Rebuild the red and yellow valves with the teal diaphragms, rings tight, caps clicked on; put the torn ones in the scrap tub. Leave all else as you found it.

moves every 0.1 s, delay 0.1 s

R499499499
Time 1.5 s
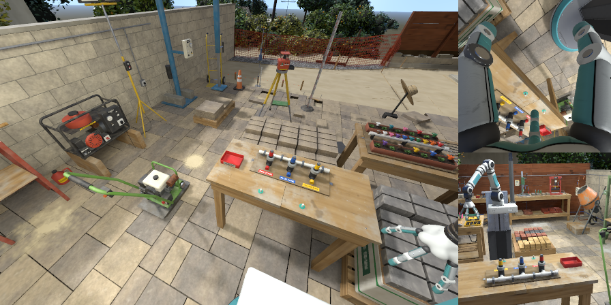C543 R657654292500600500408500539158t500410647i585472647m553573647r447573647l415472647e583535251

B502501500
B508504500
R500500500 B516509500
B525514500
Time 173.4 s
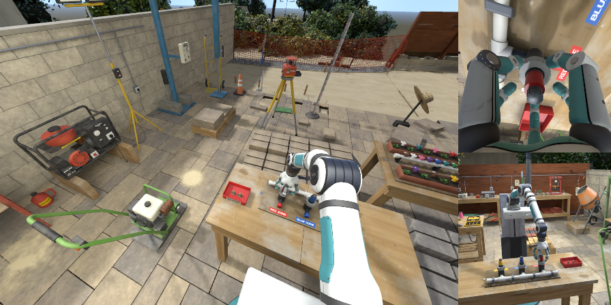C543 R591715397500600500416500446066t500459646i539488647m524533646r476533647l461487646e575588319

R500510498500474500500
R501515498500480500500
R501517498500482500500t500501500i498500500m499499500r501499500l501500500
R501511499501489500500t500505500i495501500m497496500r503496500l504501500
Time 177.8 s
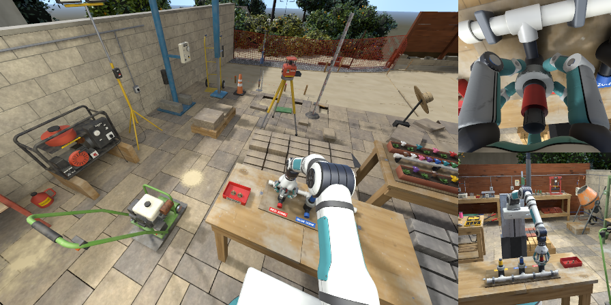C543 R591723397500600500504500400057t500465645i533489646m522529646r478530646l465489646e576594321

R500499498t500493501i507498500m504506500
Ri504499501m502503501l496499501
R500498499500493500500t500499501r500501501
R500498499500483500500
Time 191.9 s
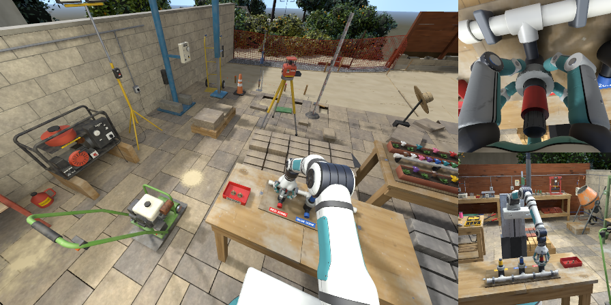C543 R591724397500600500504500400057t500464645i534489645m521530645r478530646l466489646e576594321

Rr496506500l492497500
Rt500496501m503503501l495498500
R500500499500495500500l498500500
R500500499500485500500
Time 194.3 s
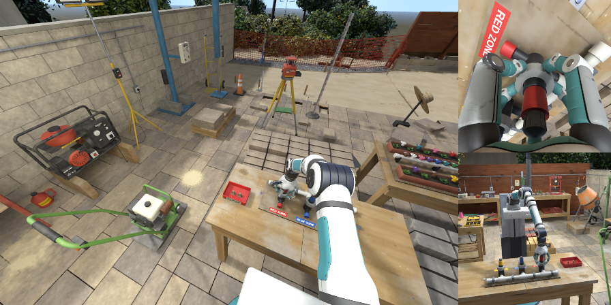C543 R591724397500600500576500565050t500467646i532489645m519527646r482527645l469491645e576595321

R500498499500551500500t500533481i458515470m474463469r524465472l541512472
R501498500500551500500i458514471r524466472
R501498500500551500500m475463470l541511472
R501498500501551500500
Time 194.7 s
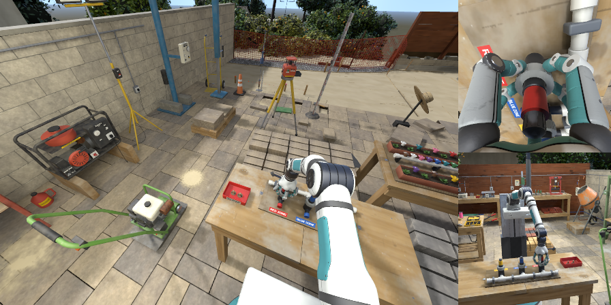C543 R591724397500600500600500495050t500467646i532489645m519527646r481526645l469490645e576595321

R501498500501550500500
R501498500500550500500
R501498500500547500500t500532482i459515471r524466473l540511473
R501498500500540500500
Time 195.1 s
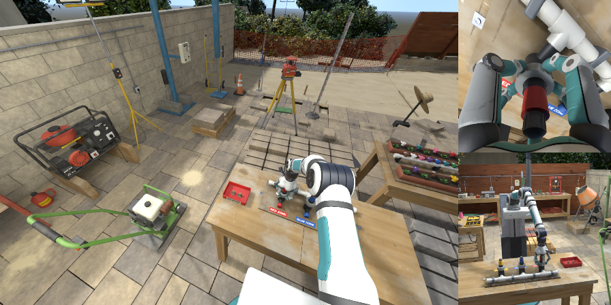C543 R591725397500600500571500429050t500467646i532488645m520526646r482527645l469491645e576595321

R501498500500532500500
R501498500500524500500i460519471m472466470r519464473l541505473
R502498500500516500500i462523472m468469471r515461474l541499474
R501498500500508500500t500531483i465526473m466472472r512460475l542494475
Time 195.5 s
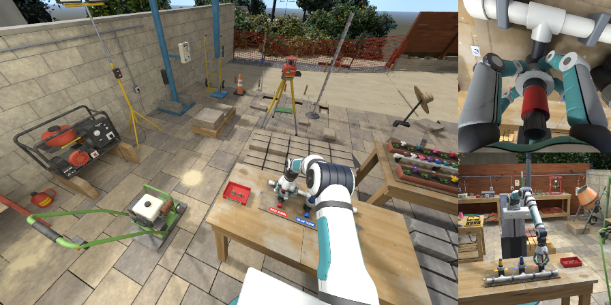C543 R590725397500600500537500407050t500467645i529482645m526521645r489531644l467499644e576595321

Ri466527473m466474473r510459475l543491475
Rt500530484i467528474m465475474r509459476l543489475
Ri468529474r508459476l543488475
Rt500516494i478513489m481484489r509478490l527498489
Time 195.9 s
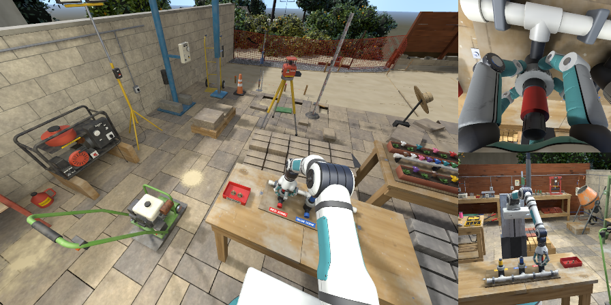C543 R590725397500600500535500406050t500467645i529484645m525521645r488531645l467499645e576595321

Rt500501500i499499500m500499500r501500500l501500500
Rt500499500i500499500m501500500r500501500l500500501
Rm500501500r499500500l500499500
R501499499t500500499i500500499l501498499
Rt500499499i501500499m499501499r499499499l500498499
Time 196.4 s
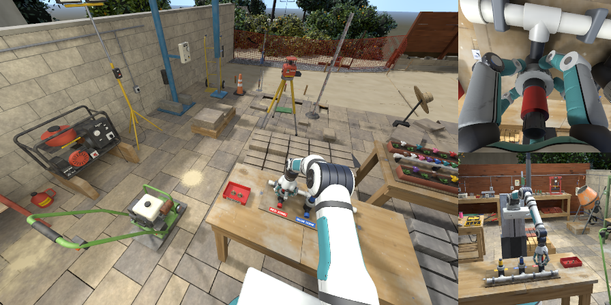C543 R590724397500600500533500406055t500465646i530482646m527523646r488534645l464500646e576595321

Rt500495500i505499500m501504500r496502500l497496500
Rt500494500i507502501m501508500r493502500l495494500
Rt500496501i507504501m499509501r490501501l495493501
Ri505504501m498506501r492499501l499492501
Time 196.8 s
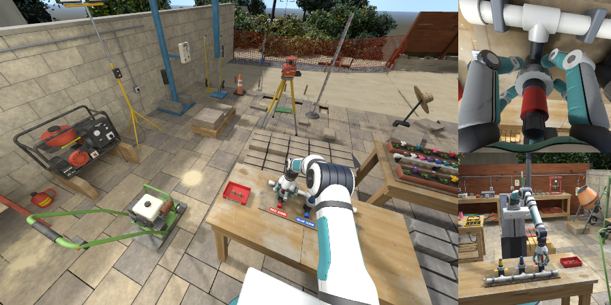C543 R591724397500600500532500405063t500460646i535483645m528528646r483535645l461495645e576595321

R500494498500498500500t500496501i506502501m499506501r493501501l498493501
R500486498500493500500t500493501i508499501m502507501r494504501l495494501
R501474499501489500500t500490500i510498500m505509500r493507500l491495500
R501462499500488500500t500489500i511497500m506510500r493509500l489496500
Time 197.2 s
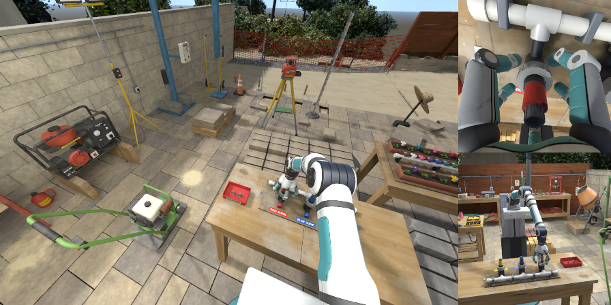C543 R590721397500600500539500408074t500454647i543485647m527536647r474537646l457487647e575593320

R501454498500488500500t500489500i511497500m507510500r493509500l489496500
R500450497500488500500t500489500i511497500m507510500r493509500l489496500
R498450492500488500500t500491500i509497500m505508500r494508500l491497500
R494453484499488500500t500495500r496505500
